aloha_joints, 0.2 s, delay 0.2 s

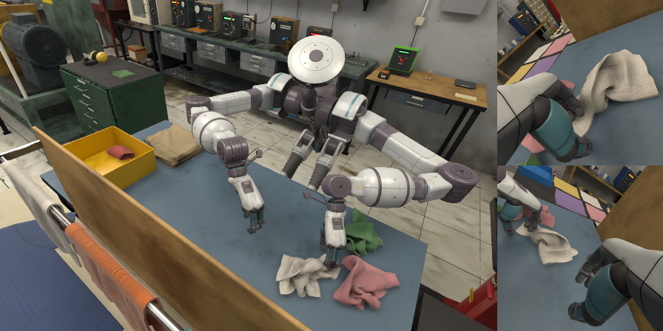R joints 129 21 -83 86 89 -60 4, 815 141 135, 1 1 -100, 48 88 1, 40, tips 22 28 153, 30 88 155, 6 88 154. L joints 115 72 -81 125 46 -92 92, 689 393 23, 4 3 -100, -76 -64 -5, 43, tips 22 -27 153, 30 -90 154, 6 -91 154. Torso joints 266. Base. Camera 1312 462 825, -65 -45 -61, -60 80 5
[2.006, 1.258, -1.415, 2.175, 0.801, -1.598, 1.603, 0.36, 0.022, -0.027, 0.153, 0.030, -0.090, 0.154, 0.006, -0.091, 0.154, 2.246, 0.375, -1.441, 1.504, 1.550, -1.055, 0.066, 0.34, 0.022, 0.028, 0.153, 0.030, 0.088, 0.155, 0.006, 0.088, 0.154, 0.266, 0.000, 0.000, 0.000]

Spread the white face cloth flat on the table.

[1.999, 1.259, -1.418, 2.169, 0.786, -1.590, 1.600, 0.26, 0.022, -0.037, 0.152, 0.030, -0.083, 0.154, 0.006, -0.087, 0.155, 2.246, 0.373, -1.441, 1.502, 1.551, -1.056, 0.066, 0.34, 0.022, 0.028, 0.154, 0.030, 0.089, 0.154, 0.006, 0.088, 0.154, 0.265, 0.000, 0.000, 0.000]
